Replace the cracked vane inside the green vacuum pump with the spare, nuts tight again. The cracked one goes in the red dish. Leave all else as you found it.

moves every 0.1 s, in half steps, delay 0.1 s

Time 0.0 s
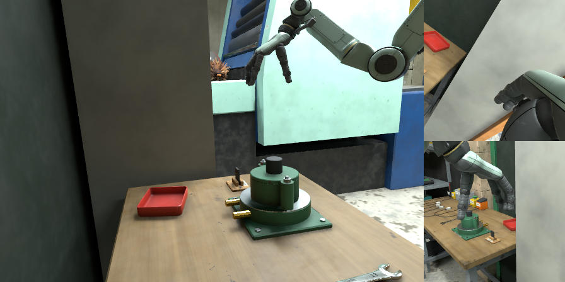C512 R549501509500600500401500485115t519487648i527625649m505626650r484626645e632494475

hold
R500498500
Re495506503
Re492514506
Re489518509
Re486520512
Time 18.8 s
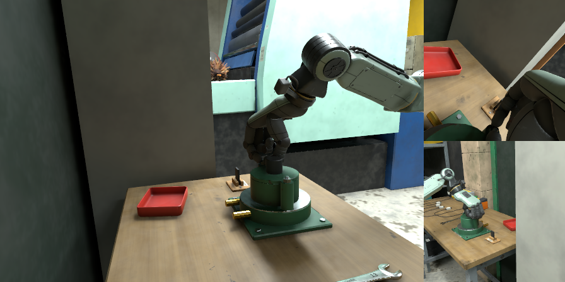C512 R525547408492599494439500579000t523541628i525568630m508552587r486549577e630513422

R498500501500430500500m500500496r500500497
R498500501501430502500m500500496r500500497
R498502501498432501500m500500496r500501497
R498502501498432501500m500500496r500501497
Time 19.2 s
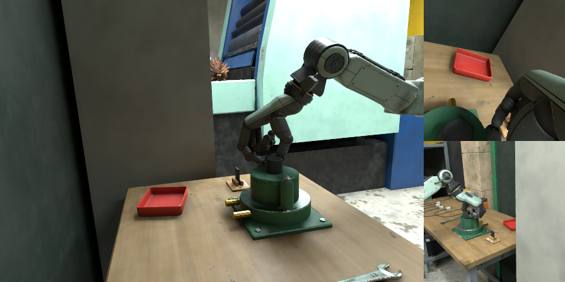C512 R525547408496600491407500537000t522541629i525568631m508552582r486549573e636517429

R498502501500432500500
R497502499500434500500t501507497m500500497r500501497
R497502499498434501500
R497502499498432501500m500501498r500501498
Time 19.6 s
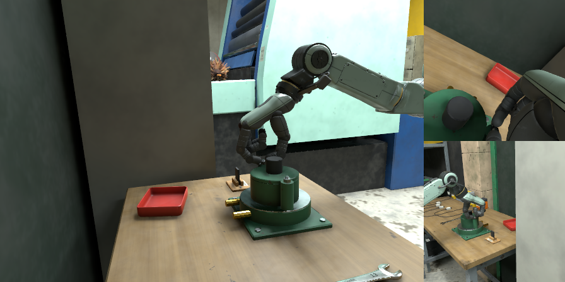C512 R524547408502600490401500486000t522541629i525568631m508552578r486550569e633516434

R497502499500432500500r500501498
R499502498499430498500
R499502498499428498500
R499502498500428500500
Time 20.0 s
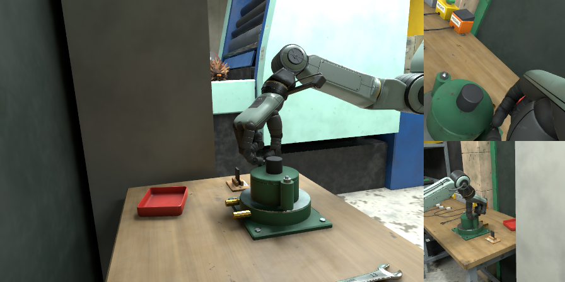C512 R524547407506599492422500438000t522541629i525568631m508553577r486551567e623511438

R499502498500426500500
R499502498499430498500t500505498i501494497m500501499
R500502500499482498500t500502499i500498499
R499502503499544498500t500499500i500501500m500499500
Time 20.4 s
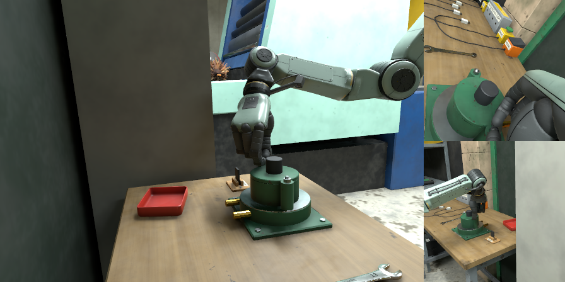C512 R524547407509599496461500408001t523541629i525568631m508554576r486551567e612503440

R502502503500572500500m500499501
R502502503500576500500t500499500i500501500
R501502502500574500500t500498500i500501500
R501502502500572500500t500497500i499503500
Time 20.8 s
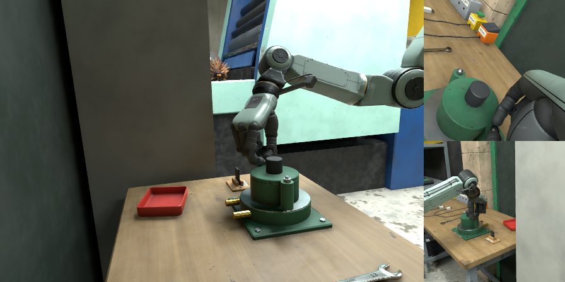C512 R524547408507599491421500439002t522540629i524570631m508553577r486551567e626513437

R501500502500570500500t500495500i499505500
R501500502501568502500t500497500
R503498501501568502500t500499500i500503500m500499505r500498505
R503500501501568502500t500502500m500500507r500499506
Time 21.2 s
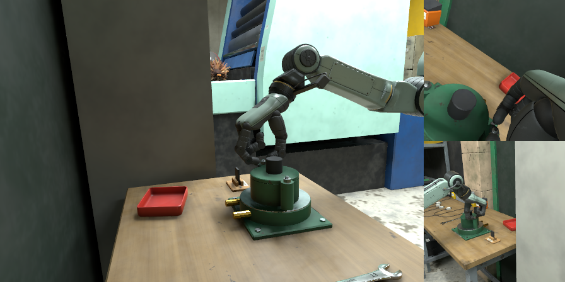C512 R524547408501599489401500487009t522536628i524574631m508553577r486551567e635517433

R502500499502568499500m500500507r500500508
R502500499502568499500m500500507r500499507
R502498499503568501500m499500506r500499506
R503500501503568501500i500498500r500498504
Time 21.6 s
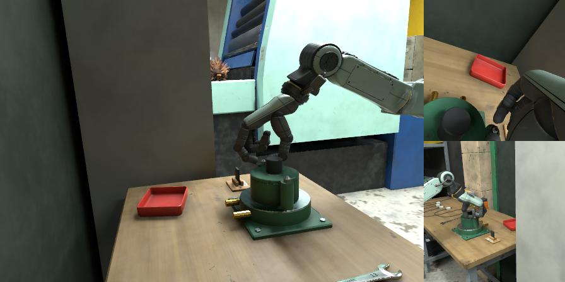C512 R524547408497599489405500532007t522537628i524575631m508552585r486550576e636517429

R502500499500570500500t500504500i500495500
R502500499500574500500m500500501r500500501
R502498499502562499500i501495500
R500498500502530499500t500498500i501495500
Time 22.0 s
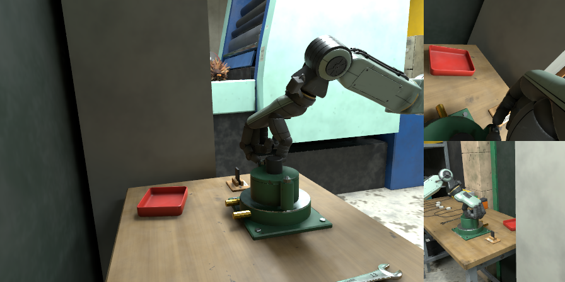C512 R525547408492599492436500576003t522540629i524572631m508552589r486548580e630513422

R500498500502508499500i500495500
Rt500500499i500499499
Rt501504498i501497497m500500498r500500498
R499502498500496500500t501507497i501495496m500500496r500500496
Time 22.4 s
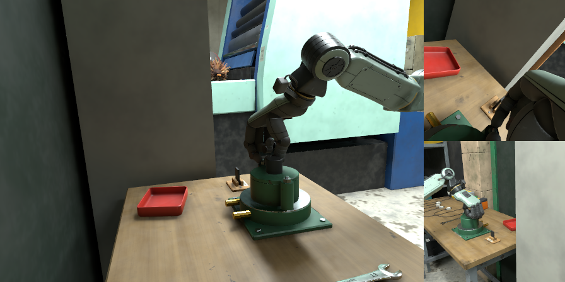C512 R525547408491599494447500585002t522539628i525568631m508552589r486549580e627511420

R499502498500470500500t501506498
R498500501500442500500t501507498i501494497m500500496r500500496
R498502501500430500500i501493497m500500496r500500497
R498502501500430500500m500500496r500500497
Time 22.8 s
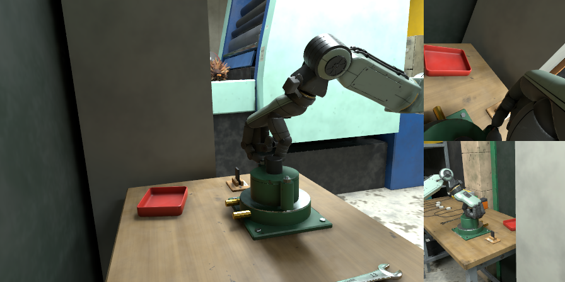C512 R525547408493599493429500570000t522541628i525568630m508552585r486549576e631514423

R497502499500430500500m500500496r500501497
R497502499498432501500
R497502499498432501500m500500496r500501497
R497502499500432500500
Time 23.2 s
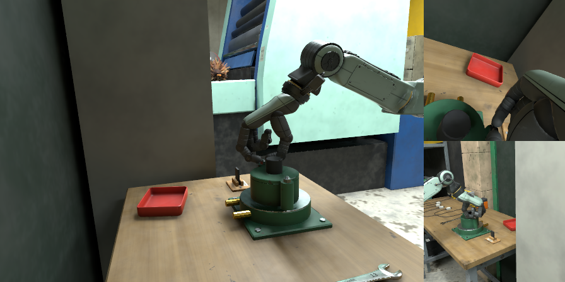C512 R524547408498599490402500518000t522541628i525568630m508552580r486550571e635517431

R499502498500434500500m500501497r500501497
R499502498498434501500
R499502498498432501500
R499502498500432500500m500501499r500501499
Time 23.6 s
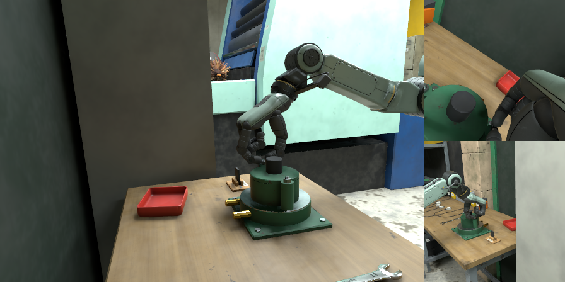C512 R524547408503599490406500467001t522541628i525568630m508553576r486551568e630515436

R499502498500430500500
R499502498499428498500
R499502498499426498500
R501502497500424500500
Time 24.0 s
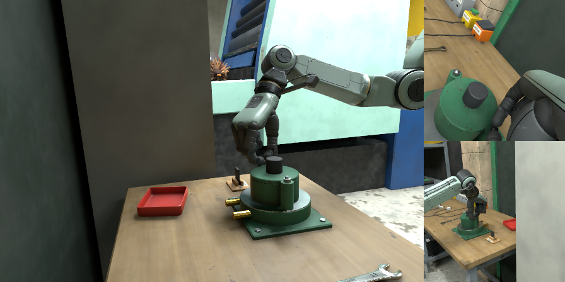C512 R524547407508599494437500423001t522541628i525568630m508554576r486552568e617507439

R500502500500454500500t500504498i501496498
R501502502500516500500t500501500i500499500
R501502502500562500500t500499500i500501500
R502502503500574500500
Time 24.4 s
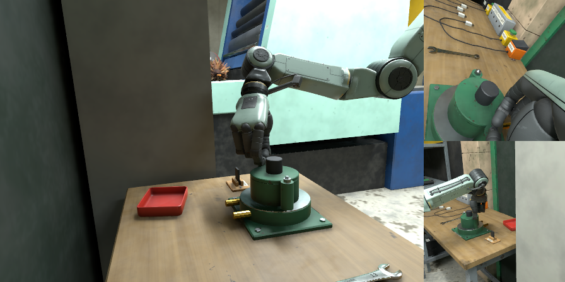C512 R524547407509599495447500415001t522541628i525568631m508554576r486552568e617507439

R501502504500574500500t501498500i500502500
R499502503500574500500t500498500
R501500502500572500500t500496500i499504500
R503500501501570502500i499504500
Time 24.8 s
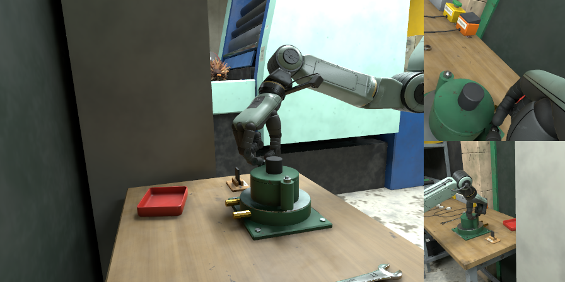C512 R524547408505599490410501456005t523539628i524570631m508554576r486552568e630515436

R503500501501568502500t500498500i499504500m500500501r500499501
R503498501501568502500t500501501i500503500m500499506r500498506
R501498502501568502500m500498509
R501500502501568502500m500498509r500499507
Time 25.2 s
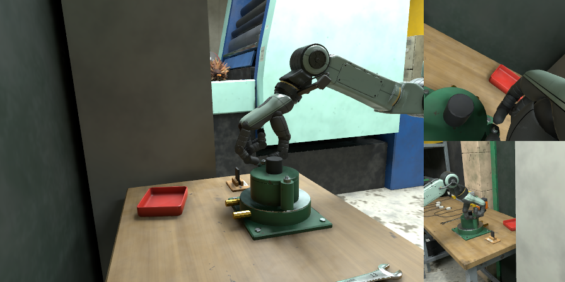C512 R525547408500599489400500507009t522537629i524575631m508553579r486550571e636517431

R502498499503568501500m500500507r500499506
R502498499502568499500m500500505r500499505
R502498499500570500500t500503500i500496500r500499504
R502498499501572502500t500504500i500495500m500500502
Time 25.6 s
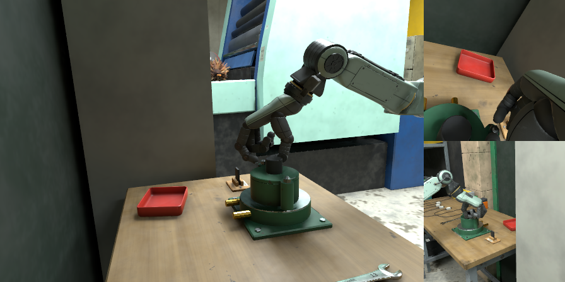C512 R525547408495599490413501550008t522537629i524576631m508552588r486549578e635516427

R502498499503570501500t500504500i501495500r500500501
R500498500502546499500t500498500i501495500
R499498498502518499500i501495500
R498498501i500495500
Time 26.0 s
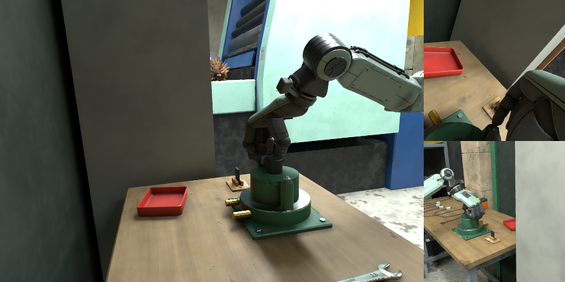C512 R525547408491599494446500584002t522539629i525569631m508552590r486548580e627511420

Rt500503499i500498499m500500499r500500499
Rt500506498i500497497m500500497r500500497
R501500497500482500500t501509497i501495496m500500496r500500496
R499500498500452500500t501506497i501496497m500500496
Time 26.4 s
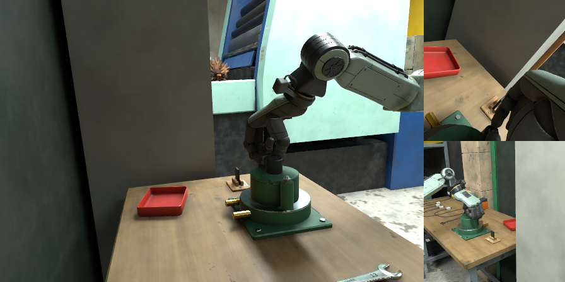C512 R525547408491599494445500583001t522540628i525568630m508552588r486548578e628512420

R498500501500432500500t501506498i501493497m500500496r500500496
R498500501500428500500t501507498m500500496
R498502501498432501500t500507497m500500496r500500497
R497502499498434501500m500500496r500501497
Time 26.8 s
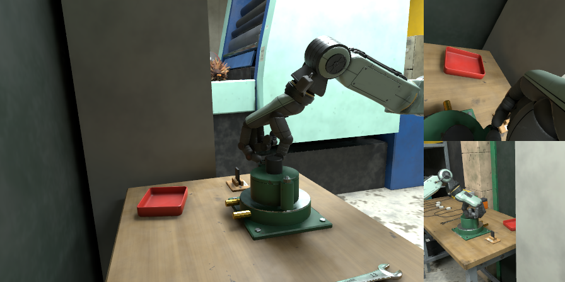C512 R525547408496600491412500547000t523541629i524568631m508553582r486548573e635516428

R497502499500432500500
R497502499500432500500t501507497m500500496r500501497
R498502501498434501500
R499502498498434501500m500501497r500501497
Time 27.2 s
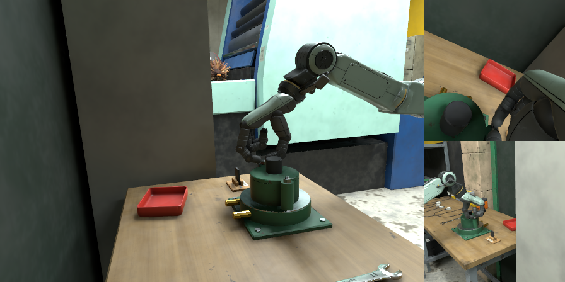C512 R524547408501600490400500497000t522541629i524568631m508553578r486549570e634517433

R499502498500434500500
R499502498500432500500
R499502498500430500500r500502499
R499502498499428498500
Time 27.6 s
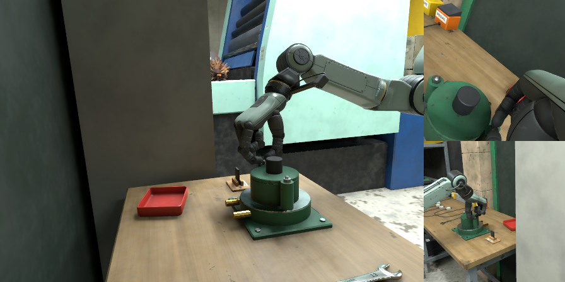C512 R524547408505600492415500448001t522541629i524568631m508554576r486550568e626512437

R499502498499428498500
R499502498500426500500
R499502498500434500500t500505498i501495498
R500502500500490500500t500502499i500498499
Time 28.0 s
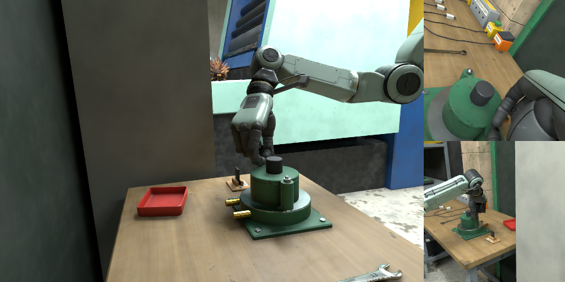C512 R524547407509599495456500410001t522541629i524568631m508554576r486552567e611503440

R499502503500548500500t500499500i500501500
R502502503500572500500
R502502503500576500500t500499500i500501500
R501502502500576500500t500498500i500501500
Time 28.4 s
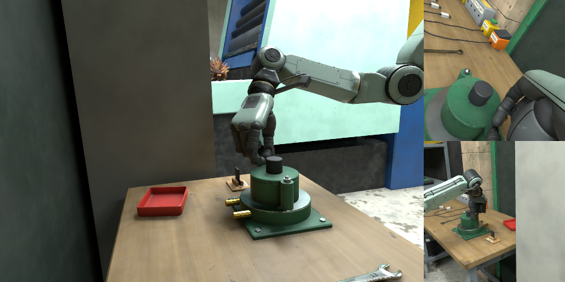C512 R524547407508599493435500424002t522540629i524569631m508554576r486552567e619509439

R501502502501572502500t500496500i499503500
R502500503501570502500t500495500i499505500
R501498502501568502500t500497500
R501498502501568502500t500499500i499503500m500499504r500498504
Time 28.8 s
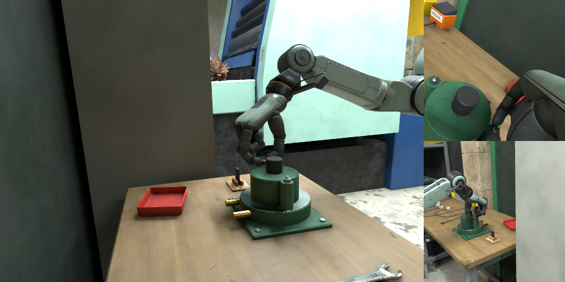C512 R524547408503599489403500476008t522536628i524573631m508554576r486552567e633516434

R501500502501568502500t500502500i500502500m500499508r500498506
R502498499502568499500i500501500m500498509r500499506
R502498499502568499500m500500507r500499507
R502498499501568502500m500500506r500499506
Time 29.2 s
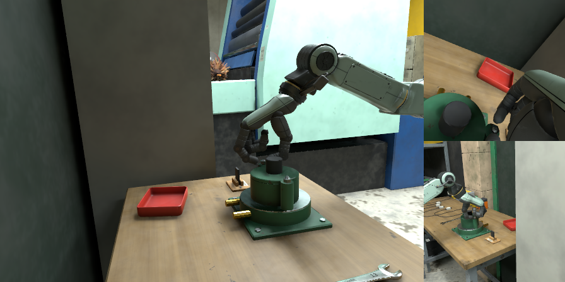C512 R525547408498599489404501527008t522537628i524575631m508552584r486550573e635517429

R502500499501570502500t500501500i500498500r500498506
R502498499503572501500t500504500i500495500r500499503
R502498499503574501500
R502496499503558501500i501495500
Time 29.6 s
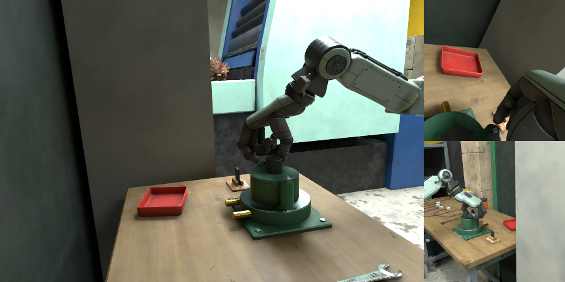C512 R525547408492599492431500573004t522539629i524572631m508552589r487548580e630513422

R500496500502528499500t500498500i501495500
Ri501495500
R500498500500500500500t500500499i500499499
Rt501505498i501497497m500500498r500500497
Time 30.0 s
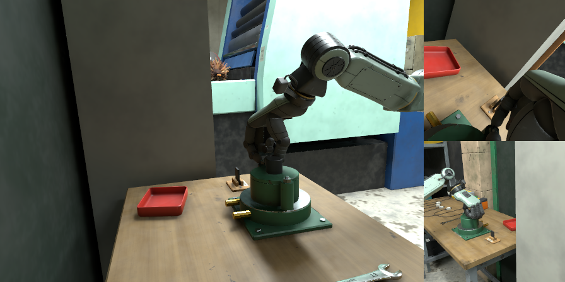C512 R525547408491599494447500585003t522538629i525568632m508552589r487548580e627511420

R499500498500482500500t501507497i501495496m500500496r500500496
R497502499500452500500t501505498i501496497
R498502501500432500500t501506498i501494497m500500496r500500497
R498502501500428500500t501507498m500500496r500500497
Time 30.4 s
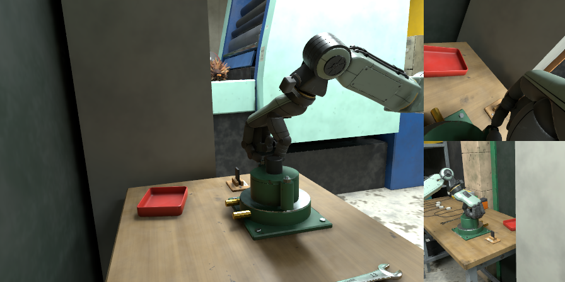C512 R525547408493599492428500569000t522541627i525568630m508552585r487548576e632514424

R498502501500430500500i501493497m500500496r500500497
R497502499498432501500m500500496r500501497
R497502499498432501500m500500496r500501497
R497502499498432501500
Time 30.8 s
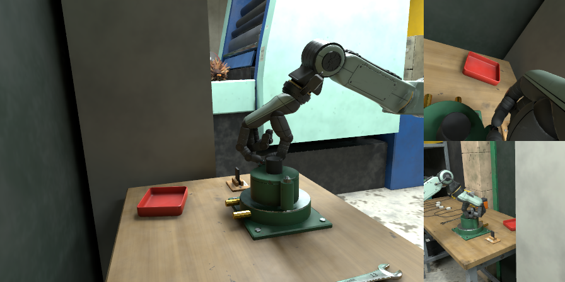C512 R525546408498599490404501530000t522541628i525568630m508552581r487549573e635517429

R497502499498434501500m500501497r500501497
R499502498500434500500
R499502498500432500500
R499502498498432501500m500501499r500501498
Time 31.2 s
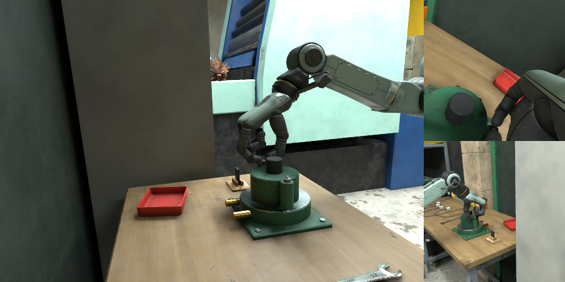C512 R524546408503600491404501472000t522541628i525568630m508553577r486550569e631515435

R499502498498432501500
R499502498500430500500
R499502498500426500500
R499502498499424498500
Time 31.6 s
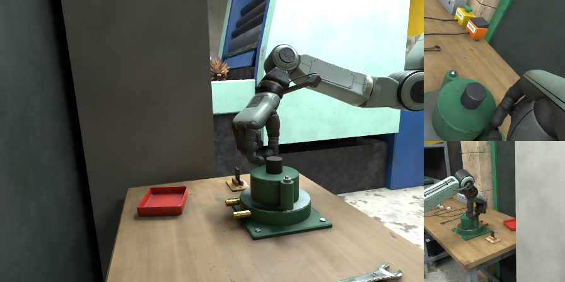C512 R524546407507600493427500432001t522541628i525568630m508554576r486551567e622511438

R499502498499434498500t501505498i501495498
R500502500500490500500t500502499i500498499
R501502502500548500500t500499500i500501500
R502502503500572500500
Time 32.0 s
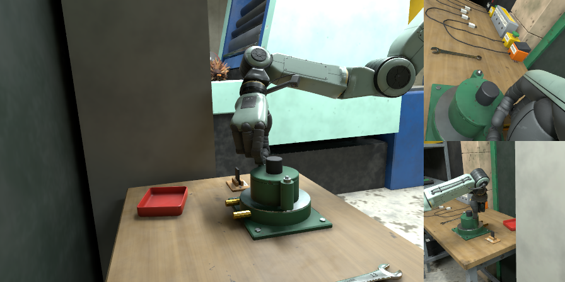C512 R524546407509599495457500410001t522541628i525568630m508554576r486551567e612503440

R502502503500576500500t500498500i500501500
R501502502501576502500t500498500i500501500
R501500502501574502500t500496500i500503500
R501500502501570502500i499504500
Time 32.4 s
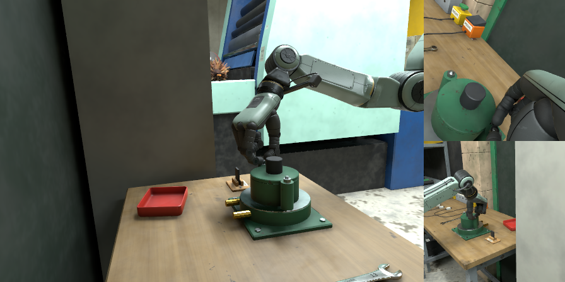C512 R524547408506599491416500446003t522539628i525570630m508554576r486551567e626513437

R501498502501568502500t500498500
R501498502501568502500t500501501i499503500m500499506r500498505
R501498502501568502500m500500507r500497508
R502498499501568502500m500500507r500497508
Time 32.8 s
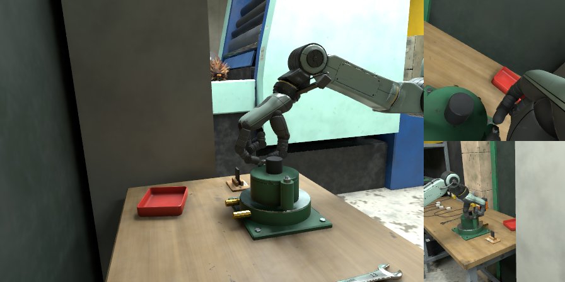C512 R524547408501599489400500495008t522537628i524574630m508554577r487551568e635517433

R502500499501568502500m500500507r500499507
R502498499501568502500m500499506r500500505
R502498499502568499500t500502500i500498500m500499505
R502498499502572499500t500505500i500495500
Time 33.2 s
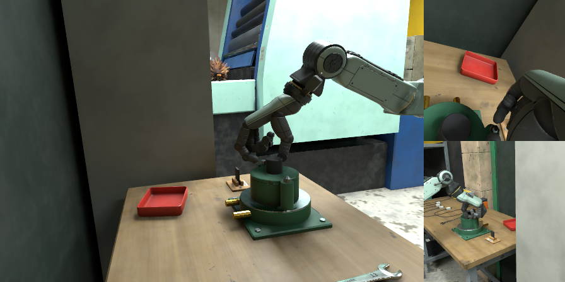C512 R525547408495599490414500551007t522538629i524575631m508553588r487548579e634515426

R502498499501574502500
R502496499501558502500t501499500i501495500
R500496500502528499500i501495500
R498498501t500500499i500499499
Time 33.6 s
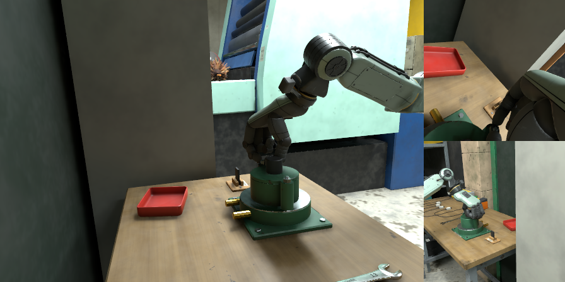C512 R525547408491599494444500583002t522541629i524570631m508552589r487548579e628512420

Rt500504498i500497498m500500498r500501499
Rt501507497i501496497m500500496r500500496
R500500500500484500500t501505498i501497498
R498502501500452500500i501496499m500500496r500500496
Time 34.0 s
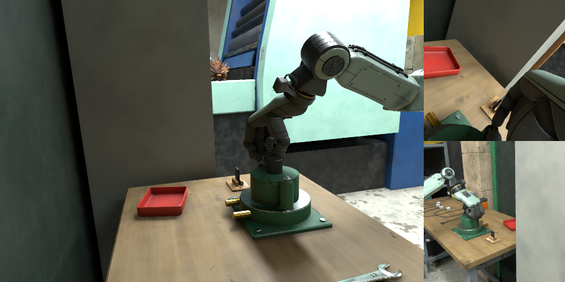C512 R525546408491599494446500584000t522541628i525568630m508552587r486549578e627511420

R497502502500432500500t500505498i500496498m500500496r500500497
R497500502498428501500i500495498m500500496r500500497
R497502499498430501500t501506498i501494498m500500496r500501497
R497502499501432502500t500507497i501494497m500500496r500501497
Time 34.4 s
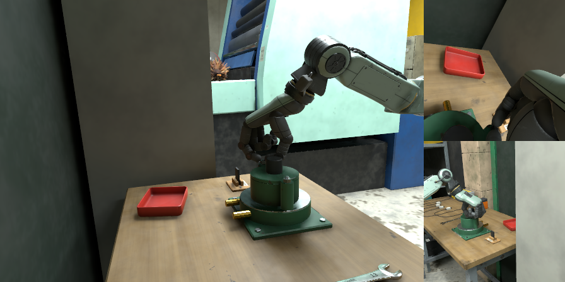C512 R525546408495599491415501553000t522541628i525568630m508552582r487548573e634515426

R497502499499432503500
R497502499498432501500i501493497m500501497r500501497
R497502499500432500500
R497502499500434500500
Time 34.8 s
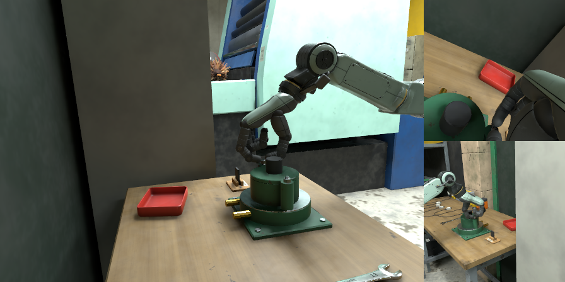C512 R524546408500600490400500497000t522541628i524568630m508553577r486550569e634516433

R497502499497434499500m500501499r500502499
R499502498497432499500
R499502498500430500500
R499502498500428500500
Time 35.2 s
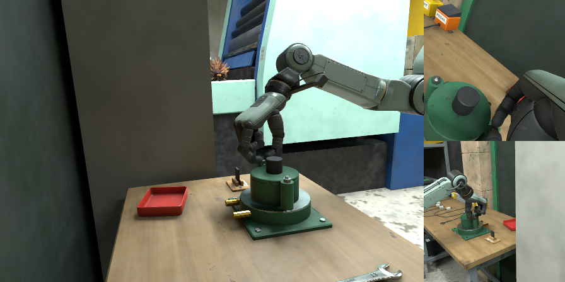C512 R524546408505599491415500448001t522541628i524568630m508554576r486552568e626512437

R499502498500426500500
R499502498499424498500
R499502498499434498500t501506498i501495497
R500502500500490500500t500502499i500498499
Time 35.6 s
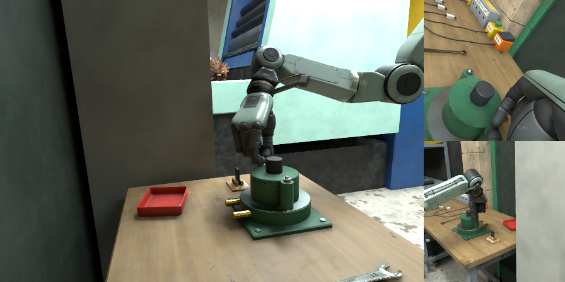C512 R524546407509599495456500410001t522541628i524568630m508554576r486552568e611503440

R501502502500548500500t500499500i500501500
R502502503500572500500
R502502503500576500500t500498500i500501500
R501502502500576500500i500501500
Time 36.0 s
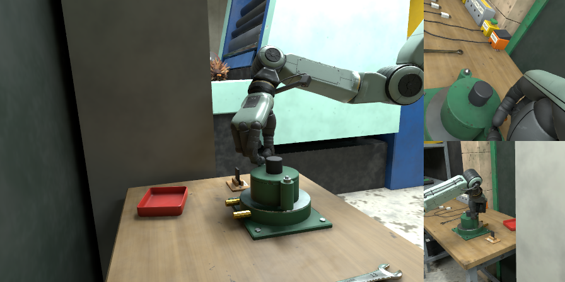C512 R524546408507599493429500429002t522540628i524569631m508554576r486552568e623511438

R501502502500572500500t500496500i500503500
R501500502500568500500t500496500i499505500
R503500501501568502500t500497500
R503500501501568502500t500500501i499503500m500499506r500498505
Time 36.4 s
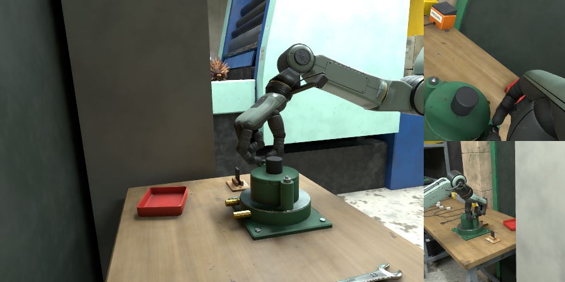C512 R524547408503599489403500476008t522536628i524573630m508554576r486552568e633516434

R503500501500568500500m500500507r500499506
R502498499502568499500m500500507r500499506
R502500499503568501500t500501500m500500507r500499506
R502500499501568502500r500498505
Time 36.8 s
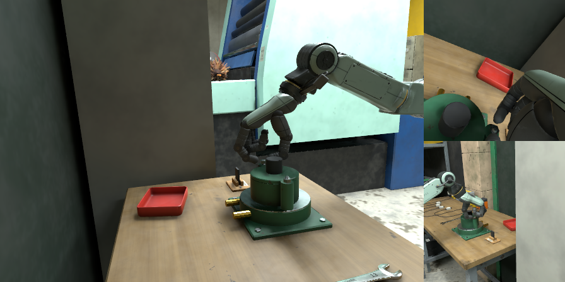C512 R525547408498599489402501521009t522537629i524575631m508554583r486551573e636517431

R502500499500568500500t500502500i500498500m500499505r500498505
R502498499502570499500t500504500i500495500
R502498499502574499500
R502498499502558499500t500504500i500495500
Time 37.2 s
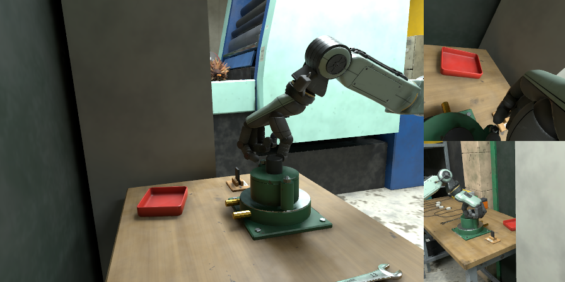C512 R525547408493599491426500567005t522539629i524573631m508553589r487548579e632514424

R499498498502528499500t501498500i501495500
R500500500i501495500
Rt500500499i500499499
Rt500505498i500497498m500500498r500500498
